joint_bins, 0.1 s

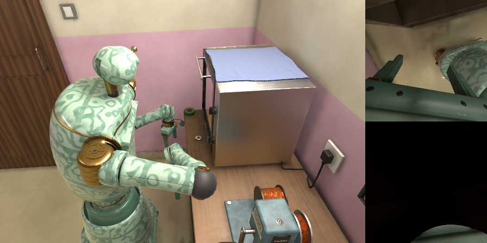R joints 100 15 -120 122 -137 80 -88, 345 -49 678, 1 0 -100, 0 -100 0, 110. L joints -7 15 12 134 76 -138 29, 315 311 641, 5 -7 -100, -46 -89 4, 91. Torso joints 180. Camera 371 -726 1557, 1 80 -60, 100 -5 -4

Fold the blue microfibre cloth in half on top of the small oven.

129 128 127 127 132 125 127 255 128 138 123 127 132 132 135 211 135
